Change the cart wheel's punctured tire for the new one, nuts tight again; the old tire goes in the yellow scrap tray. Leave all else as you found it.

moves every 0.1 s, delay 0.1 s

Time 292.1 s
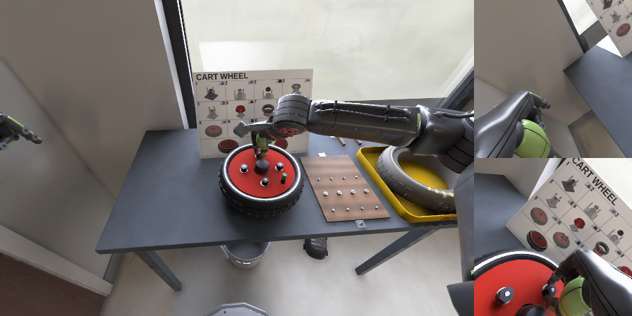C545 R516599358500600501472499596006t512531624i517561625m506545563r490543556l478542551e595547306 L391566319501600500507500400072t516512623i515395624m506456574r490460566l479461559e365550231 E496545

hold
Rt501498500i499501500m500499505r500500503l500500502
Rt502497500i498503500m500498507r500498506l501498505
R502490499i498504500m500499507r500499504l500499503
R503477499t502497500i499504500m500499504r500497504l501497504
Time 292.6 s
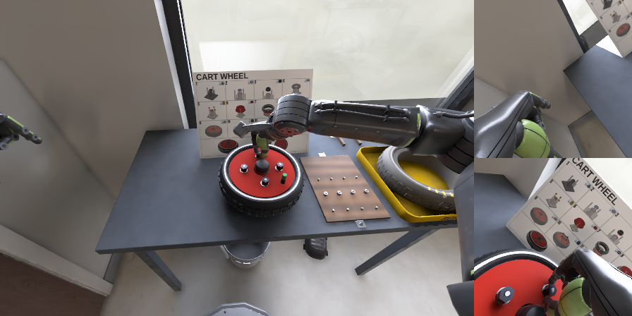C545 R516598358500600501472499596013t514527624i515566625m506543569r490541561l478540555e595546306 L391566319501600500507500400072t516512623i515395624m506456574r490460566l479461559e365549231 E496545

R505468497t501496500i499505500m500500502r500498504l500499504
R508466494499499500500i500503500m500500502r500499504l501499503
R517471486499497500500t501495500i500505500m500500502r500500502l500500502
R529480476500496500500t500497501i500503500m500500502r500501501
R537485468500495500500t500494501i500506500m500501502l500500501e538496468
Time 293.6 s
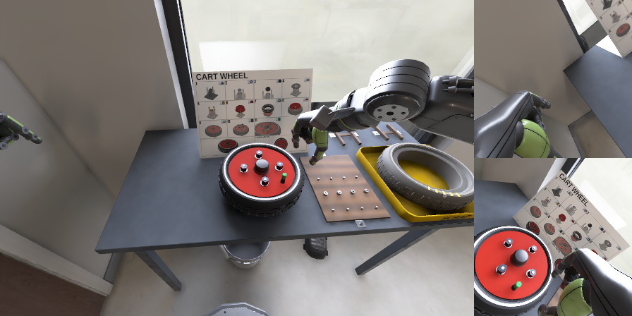C545 R543577335500600500460500592030t515516624i515578625m506543574r490540566l479539560e619541282 L391565319501600500507500400072t516512623i515395624m506456574r490460566l479461559e365549231 E496545

R538490468499495500500t500494500i500506500
R534491471499495500500t500498500i500501500
R527494476499496500500t500495500i500504500
R519495484
R510497492499499500500
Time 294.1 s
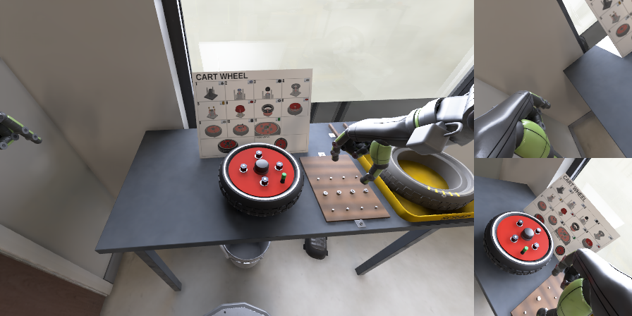C545 R561573319500600500452500588040t514509624i515584625m506543574r490540566l479539560e631548255 L391565319501600500507500400072t516512623i515395624m506456574r490460566l479461559e364549231 E496545

Rt501499500
hold
hold
R500500500500500500500
hold
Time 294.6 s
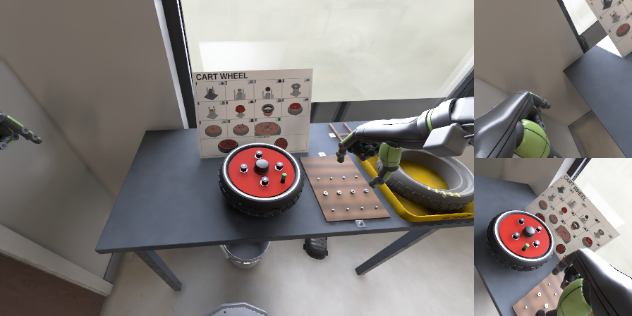C545 R562573318500600499452501588041t515508624i515585625m506543574r490540566l479539560e631548253 L391565319500600500507500400072t516512623i515395624m506456574r490460566l479461559e364549231 E496545

hold
R501499500
hold
hold
hold
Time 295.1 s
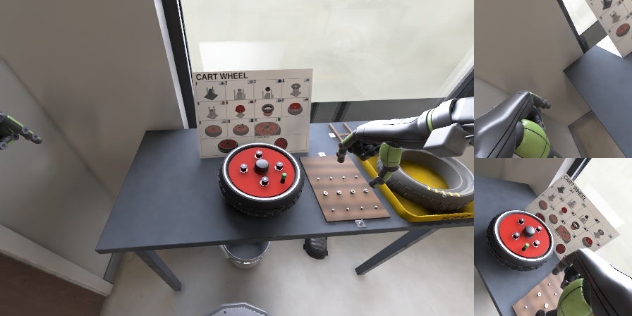C545 R562573318500600499452501588041t515508624i515585625m506543574r490540566l479539560e631548253 L391565319500600500507500400072t516512623i515395624m506456574r490460566l479461559e364549231 E496545

hold
hold
hold
hold
hold
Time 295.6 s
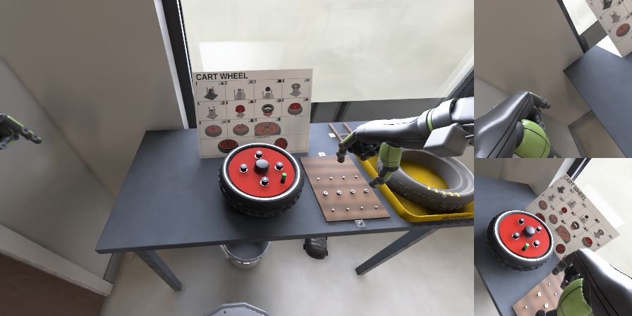C545 R562573318500600499452501588041t515508624i515585625m506543574r490540566l479539560e631548253 L391565319500600500507500400072t516512623i515395624m506456574r490460566l479461559e364549231 E496545

done
